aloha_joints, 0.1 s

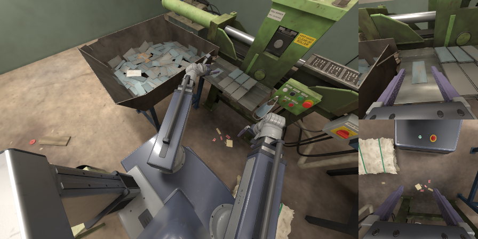R joints -18 15 15 0 -90 18, 459 -39 630, 0 0 -100, 0 100 0, 80. L joints 33 17 36 49 -40 124, 648 415 767, 91 0 -42, 0 -100 0, 70. Torso joints 379. Camera 4 50 1312, 33 36 -87, 74 -67 0
[0.569, 0.017, 0.036, 0.858, -0.701, 2.158, 0.88, -0.310, 0.015, 0.015, 0.000, -1.570, 0.311, 1.00, 0.379]

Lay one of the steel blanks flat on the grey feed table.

[0.583, 0.013, 0.032, 0.904, -0.700, 2.120, 0.88, -0.310, 0.015, 0.015, 0.000, -1.570, 0.311, 1.00, 0.379]
